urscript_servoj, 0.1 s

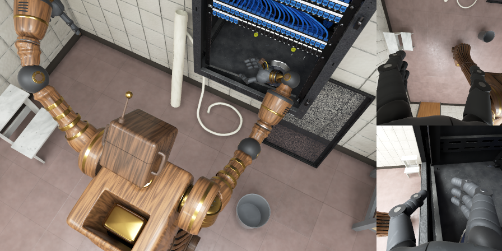R joints 64 8 56 68 -102 23, 740 -109 1355, 11 88 -47, 99 -8 8, 49, tips 0 -34 145, 23 33 147, 0 33 146, -23 33 147. L joints -8 141 55 -41 109 -112, 425 601 1620, 0 0 -100, 0 -100 0, 126, tips 0 76 145, 23 -74 147, 0 -74 147, -23 -74 147. Torso joints 936. Camera -117 -316 2676, 34 22 -92, 48 -88 -3
servoj([1.1185, 0.1322, 0.9703, 1.1885, -1.7736, 0.3949]) # right
rq_move(155) # right
set_thumb([0.000, -0.034, 0.145]) # right
set_index([0.023, 0.033, 0.147]) # right
set_middle([0.000, 0.033, 0.146]) # right
set_ring([-0.023, 0.033, 0.147]) # right
servoj([-0.1422, 2.4608, 0.9622, -0.7188, 1.8999, -1.9612]) # left
rq_move(0) # left
set_thumb([0.000, 0.076, 0.145]) # left
set_index([0.023, -0.074, 0.147]) # left
set_middle([0.000, -0.074, 0.147]) # left
set_ring([-0.023, -0.074, 0.147]) # left
set_torso([0.936])

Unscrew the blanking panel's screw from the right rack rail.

servoj([1.1471, 0.1321, 0.8620, 1.2429, -1.8282, 0.3617]) # right
rq_move(165) # right
set_thumb([0.000, -0.031, 0.145]) # right
set_index([0.023, 0.031, 0.147]) # right
set_middle([0.000, 0.032, 0.146]) # right
set_ring([-0.023, 0.031, 0.147]) # right
servoj([-0.1410, 2.4604, 0.9622, -0.7194, 1.9010, -1.9615]) # left
